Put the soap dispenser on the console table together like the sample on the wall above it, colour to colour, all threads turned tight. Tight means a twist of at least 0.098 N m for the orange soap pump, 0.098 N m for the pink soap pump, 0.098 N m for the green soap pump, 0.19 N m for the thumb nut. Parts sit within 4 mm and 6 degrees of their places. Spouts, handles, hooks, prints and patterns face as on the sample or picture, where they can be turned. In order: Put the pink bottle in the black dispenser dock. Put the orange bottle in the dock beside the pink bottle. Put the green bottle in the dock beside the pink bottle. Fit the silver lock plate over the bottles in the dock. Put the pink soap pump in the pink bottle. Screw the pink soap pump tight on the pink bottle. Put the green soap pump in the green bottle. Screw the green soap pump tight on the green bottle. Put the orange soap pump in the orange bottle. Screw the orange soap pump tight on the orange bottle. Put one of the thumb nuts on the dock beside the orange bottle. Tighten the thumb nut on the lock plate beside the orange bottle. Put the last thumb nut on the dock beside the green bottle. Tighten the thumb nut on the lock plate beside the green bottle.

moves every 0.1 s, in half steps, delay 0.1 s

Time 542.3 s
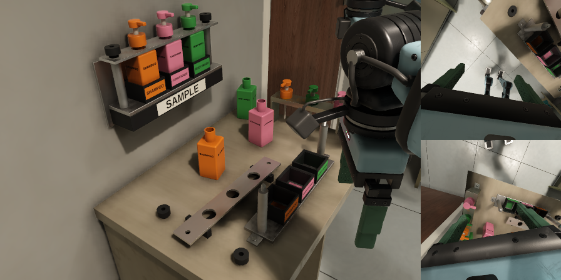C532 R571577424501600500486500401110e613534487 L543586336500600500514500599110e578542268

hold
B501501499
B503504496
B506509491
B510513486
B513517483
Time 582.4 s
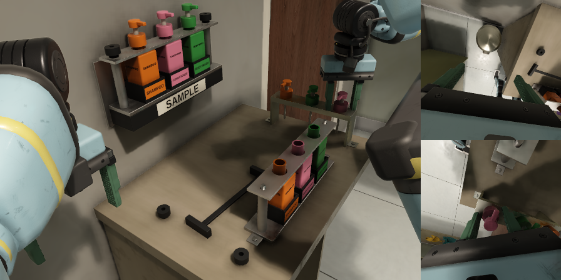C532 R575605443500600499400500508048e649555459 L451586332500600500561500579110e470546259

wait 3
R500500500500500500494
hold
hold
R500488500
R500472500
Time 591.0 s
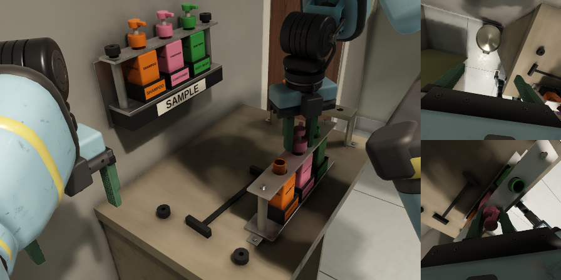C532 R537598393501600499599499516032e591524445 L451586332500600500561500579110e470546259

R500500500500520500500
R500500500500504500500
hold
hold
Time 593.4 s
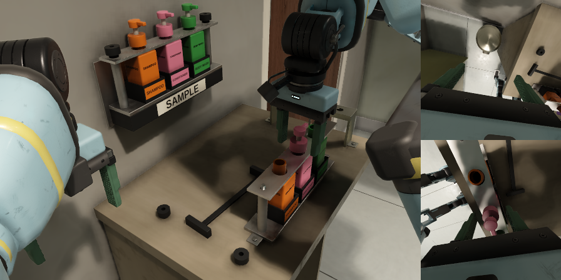C532 R538598393500600499422501562063e588539451 L451586332500600500561500579110e470546259

R500502500500392500500e497518503
R500500500500392500500
R500498500500392500500
R500500500500392500500e494516499
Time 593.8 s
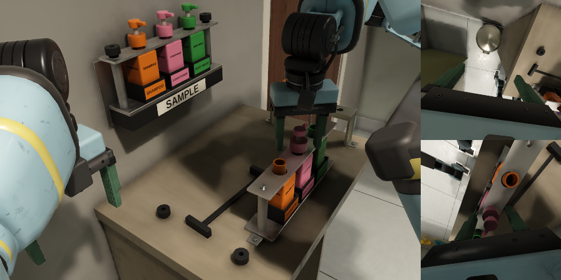C532 R538598393500600499401500486063e587543451 L451586332500600499561500579110e470547259

R498500500500392500500
R500500500500392500500
R500502500500392500500e496516501
R500502500500390500500
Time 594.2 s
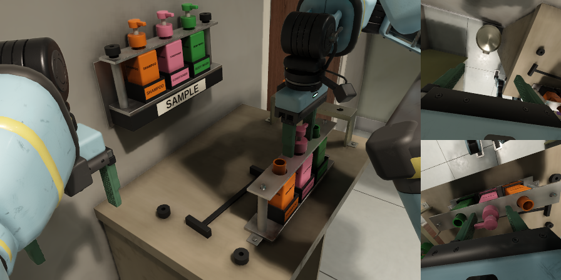C532 R537598393500600499443499418063e586547452 L451586332500600500561500579110e470546259

R500500498500392500487
R500498498500392500500e496510499
R500500500500400502500
R500500500500438502500
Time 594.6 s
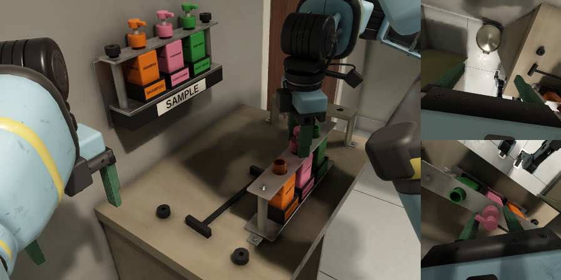C532 R537598393501600499521499402050e586550452 L451586332500600500561500579110e470546259

R500502500502478500500
R500500500
R500500500500500500478
hold
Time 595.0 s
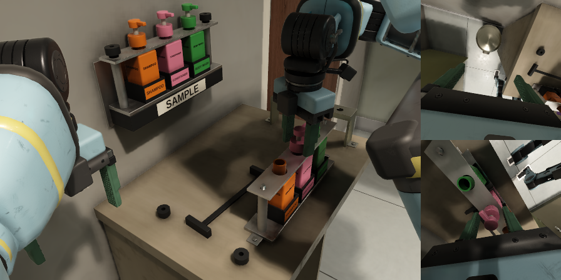C532 R537598393501600500547499412050e585551452 L451586332500600500561500579110e470546259

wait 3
R500500500500500500494
hold
hold
R500500500500542500500
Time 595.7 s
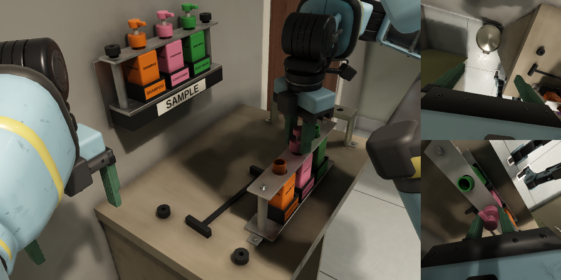C532 R537598393500600499547499412032e585551452 L451586332500600500561500579110e470546259

R500500500500586500500e502486501
R500500500500600500500
R500500500498600500500e504484501 Le500500502
R500500500498602500500
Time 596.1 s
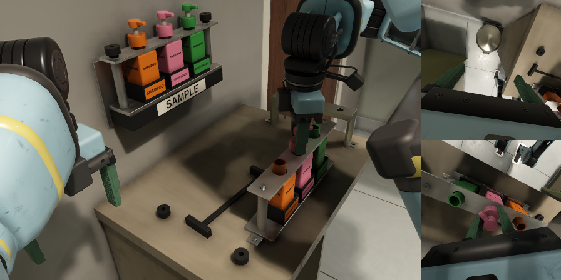C532 R537598393501600500490500401032e586549452 L451586332500600500561500579110e470546259

R500500500498604500500
R500500500498602500500e503484497
R500500500500602500500
R500500500500602500500
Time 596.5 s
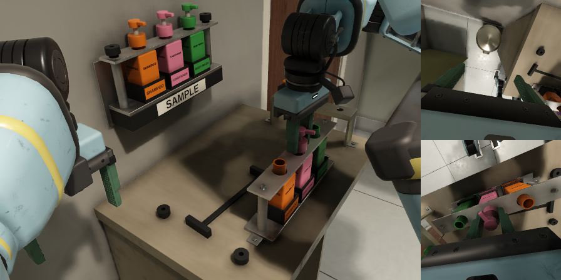C532 R538598393501600499423500436032e587546452 L451586332500600500561500579110e470546259

R500500498498600500500e503484497
R500500500498602500500
R500500500500602500500
R500500500500602500500e503480495
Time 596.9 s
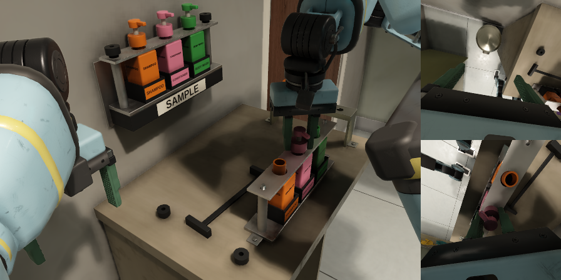C532 R538598393501600499400501508032e587543451 L451586332500600500561500579110e470546259

R500500498500602502500
R500500500500600502500
R500500500500602500500e503480495
R498500500500602500500
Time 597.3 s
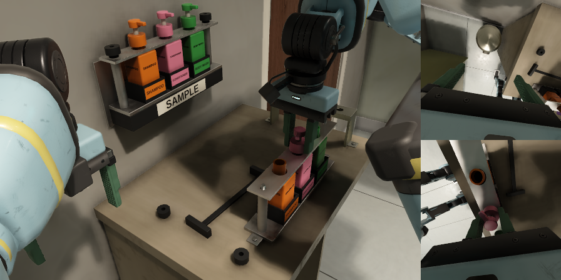C532 R538598393500600499433501575032e588539451 L451586332500600500561500579110e470546259

R498500500500602502500
R500500500500602502500e505480495
R500500500500602500500
R500500500502602500500e502476491
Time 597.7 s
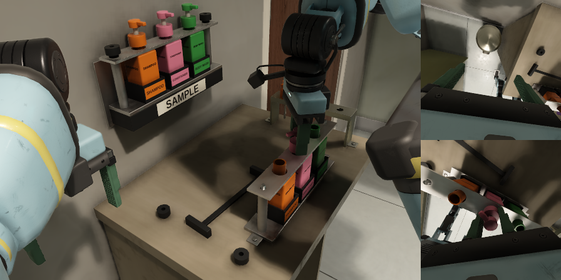C532 R538599393500600499504501600032e589535449 L451586332500600499561500579110e470546259

R500500500502594500500
R500500502500560502500
hold
hold
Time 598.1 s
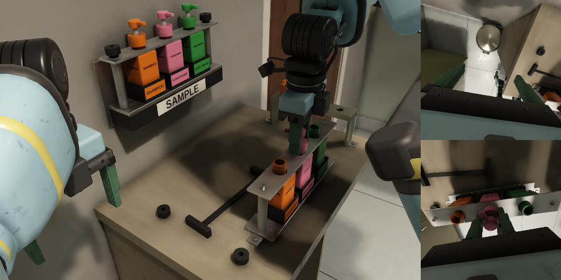C532 R538599393500600499556501583032e589531448 L451586332500600500561500579110e470546259

R498500500
R498500500502500500500
hold
R500500500500500500531
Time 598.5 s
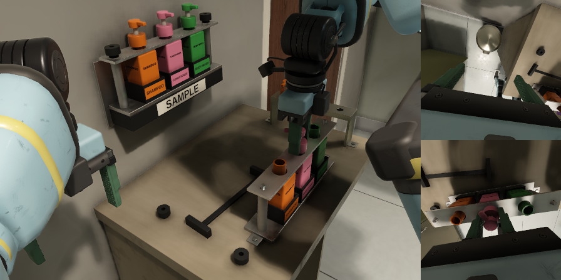C532 R538599393501600500556500583032e589531448 L451586332500600500561500579110e470546259

hold
hold
hold
hold
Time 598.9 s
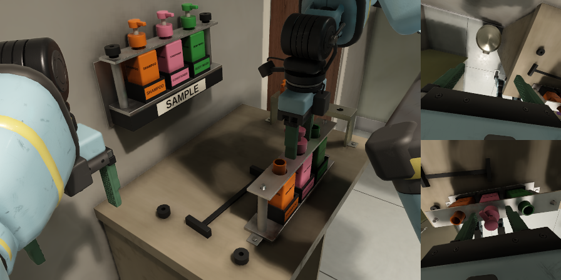C532 R538599393501600499556500583063e589531448 L451586332500600500561500579110e470546259

hold
R500500500500476500500
R500500500500434500500e499510504
R500500500500406500500
R500500500500398500500
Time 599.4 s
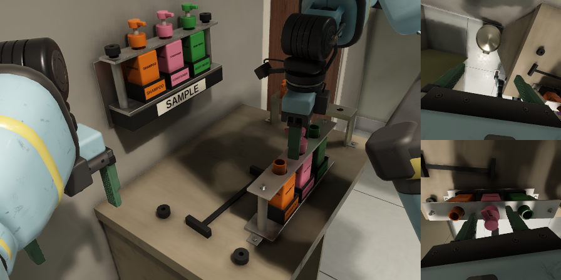C532 R538598393501600499536500593063e589532449 L451586332500600500561500579110e470546259

R500502500500396500500e500518508
R500502500500396500500
R500500500500398500500
R500500500500396500500
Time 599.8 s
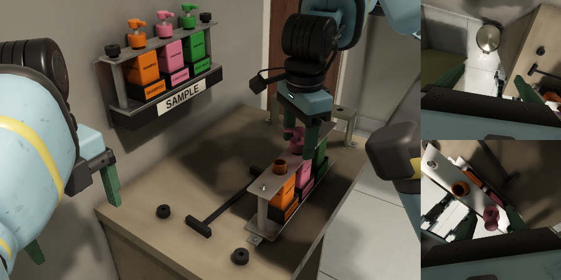C532 R538599393500600500460501592063e588537450 L451586332500600500561500579110e470546259

R500500502500396500500e499516504
R500500500500396500500
R500500500500396500500
R500500500500396500500e499514504
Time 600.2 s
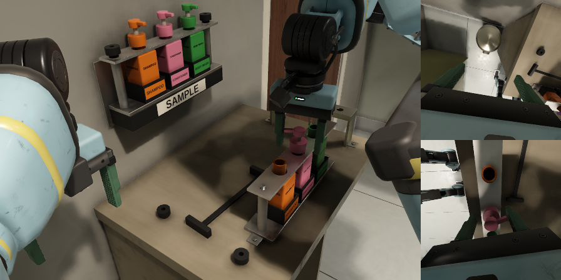C532 R538599393500600499407501536063e588541451 L451586332500600500561500579110e470546259

R500500500500396500500
R500500500500398500500
R500500500500396500488e496516501
R500500500500396500500
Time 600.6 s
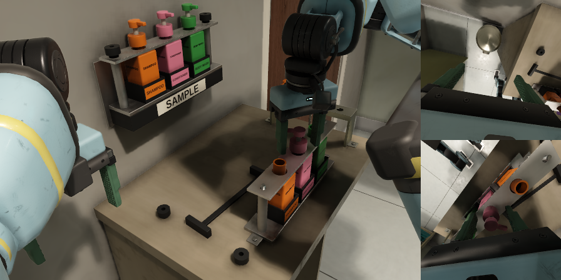C532 R538599393500600499408500460063e587545452 L451586332500600500561500579110e470546259

R500500500500420500500
R500500500500462500500
R500500500500490500500
hold
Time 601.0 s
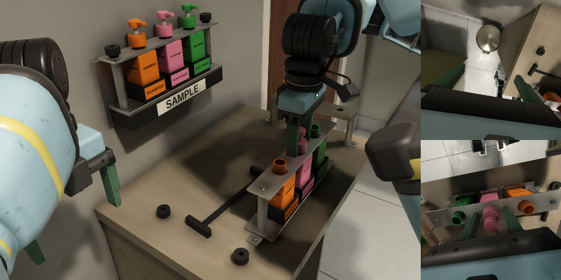C532 R538599393500600499444499417051e587548452 L451586332500600500561500579110e470546259

R500500500500500500478
hold
hold
hold
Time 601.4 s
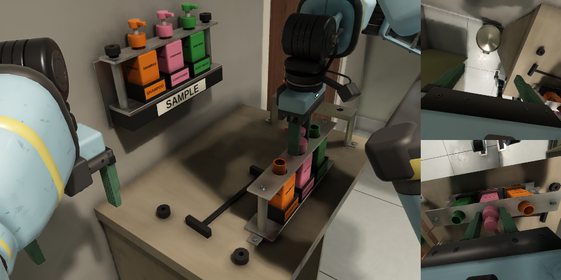C532 R538599393500600499445499417033e587548452 L451586332500600500561500579110e470546259

R500500500500502500494
hold
hold
hold
R500500500500524500500
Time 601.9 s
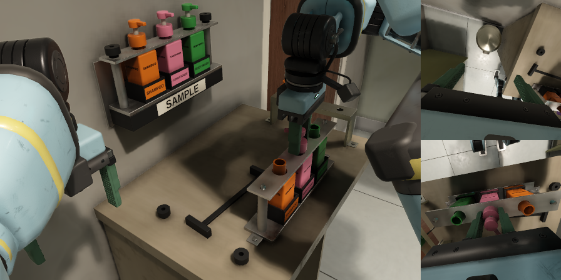C532 R538599393500600499444499417032e587548452 L451586332500600500561500579110e470546259

R500500500500548500500e501486498
R500500500500556500500
R500500500500554500500
R500502500500548500500
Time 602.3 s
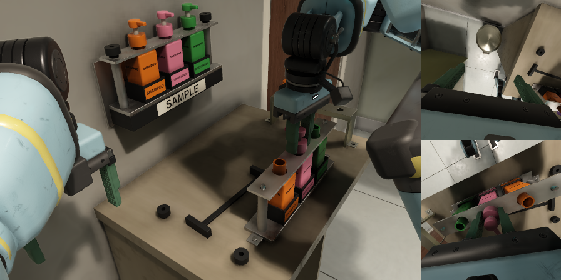C532 R538599393500600499423499436032e587546452 L451586332500600500561500579110e470546259

R500500500500540500500
R500500500500536500500
R500500500500536500500
R500500500500536500500e501488498
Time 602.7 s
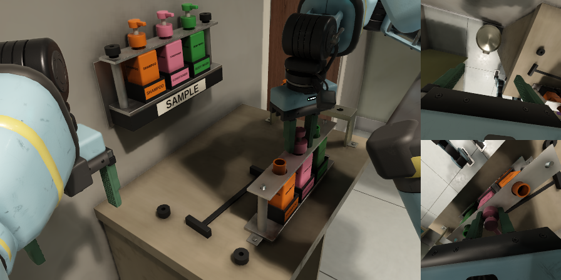C532 R538599393500600499407500464032e587545452 L451586332500600500561500579110e470546259

R500502500500534500500
R500502500500534500500
R500502502500536500500
R500502502500536500500
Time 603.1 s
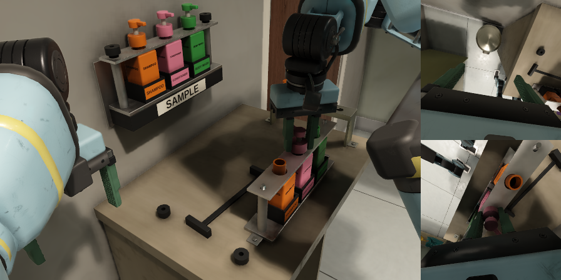C532 R538599393500600499400500491032e587543452 L451586332500600500561500579110e470546259

R500502502500536500500
R500502500500536500500
R500502500500536500500e501490498
R500502502500534498500
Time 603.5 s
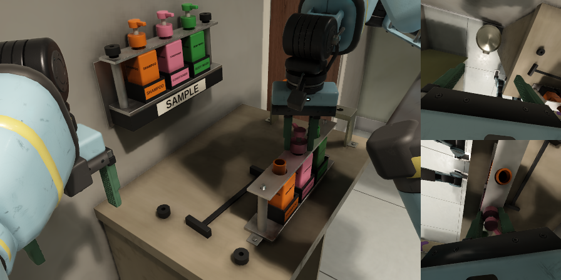C532 R538599393500600499402500518032e588542451 L451586332500600500561500579110e470546259

R500502502500534498500
R500502502500526500500
R500502500500518500500
R500502500500514500500
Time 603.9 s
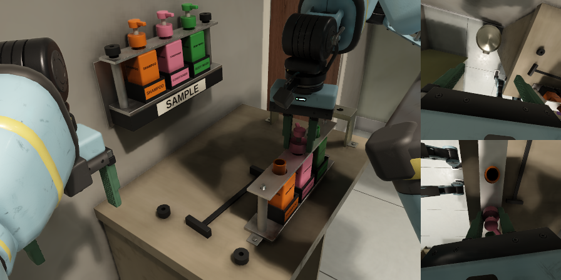C532 R538599393500600499409500541032e588541451 L451586332500600500561500579110e470546259

R500502500500512500500
R500502502500512500500
R500500500500500500500
hold
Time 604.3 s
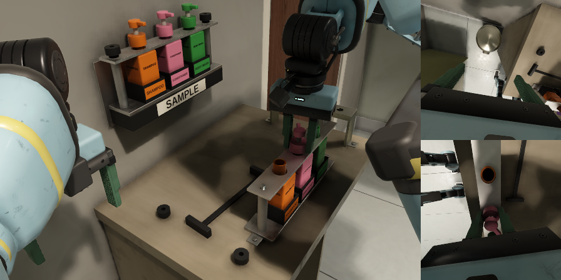C532 R538599393500600499412500548032e588541451 L451586332500600500561500579110e470546259

hold
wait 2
R500500500500500500500
R500500500500508500500
R500500500500514500500
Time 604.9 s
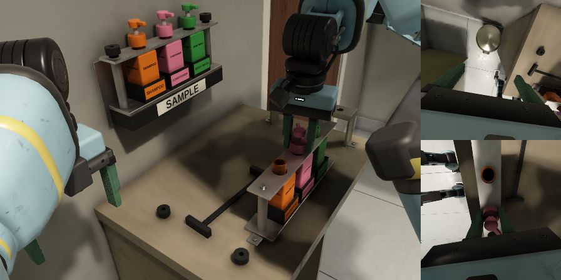C532 R538599393500600499412500547032e588541451 L451586332500600500561500579110e470546259

R500500500500518500500
R500500500500522500500
R500500500500516500500
hold
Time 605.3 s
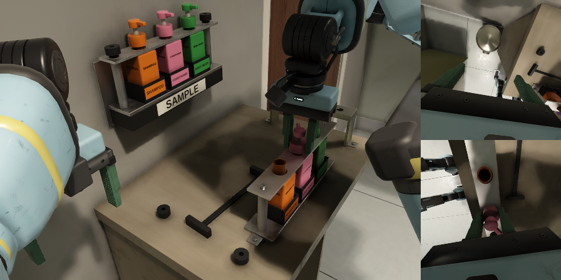C532 R538599393500600500417500556033e588540451 L451586332500600500561500579110e470546259

hold
R500500500500464500500
R500500500500422500500e499512502
R500500500500404500500
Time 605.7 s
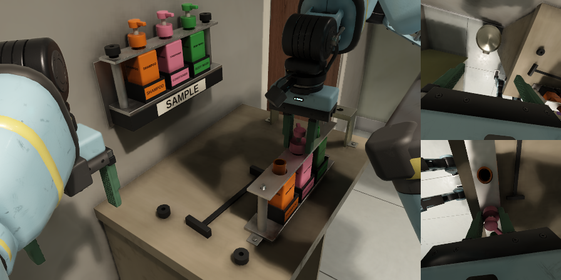C532 R538599393500600500412500548032e587541451 L451586332500600500561500579110e470546259

R500500500500402500500
R498500500500402500500e499510502
R498500500500402500500
R500500500500400502500
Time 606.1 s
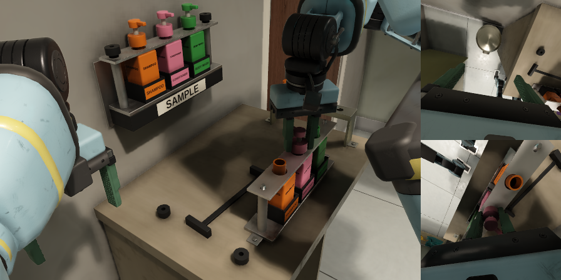C532 R538599393500600499403500477032e587544451 L451586332500600500561500579110e470546259

R500500500500402502500
R498500500502402500500e496510501
R498500500502402500500
R500500500500402502500
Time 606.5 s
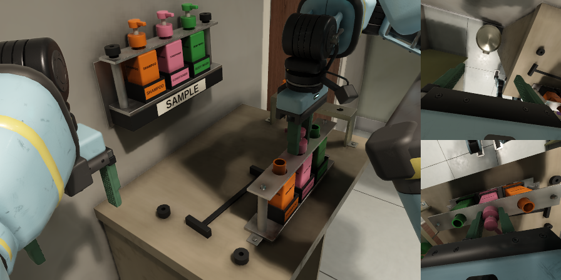C532 R537599393500600499444499417032e586547452 L451586332500600500561500579110e470546259

R500498500500402502500
R500500500502402501500e499508502
R500500500502408500500
R500500500500442500500
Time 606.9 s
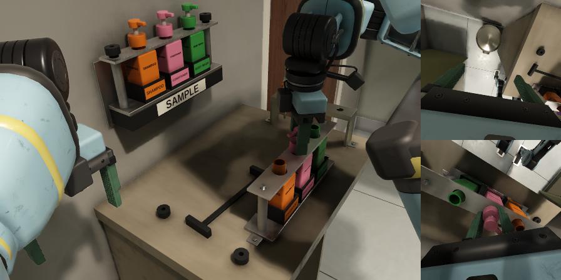C532 R538598393500600499515499401032e586550452 L451586332500600499561500579110e470546259

R498500500500480500531
hold
hold
hold
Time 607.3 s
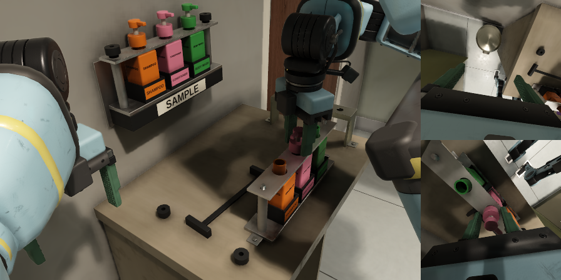C532 R537598393500600499539499408050e585551452 L451586332500600500561500579110e470546259

hold
hold
R500500500500508500500
R500500500500544500500
